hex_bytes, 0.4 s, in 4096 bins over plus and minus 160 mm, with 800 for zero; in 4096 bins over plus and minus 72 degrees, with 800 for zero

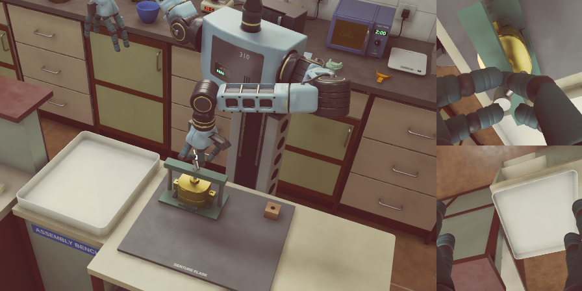R -294 658 1288, 0 100 0, 80 0 -60, 112, tips 19 -66 131, 19 66 131, -19 66 131, -19 -66 131. L 10 855 962, 0 100 0, -68 0 -74, 0, tips 1 -4 131, 19 -13 106, -19 -12 105, -19 13 105. Base. Camera 1036, 4 63 77, 100 -7 0

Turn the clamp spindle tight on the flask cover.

7F57F1807800800800000800800800800800800800800800800800800531753804800800800FFF7F980F801800800800800800800800800800800800800
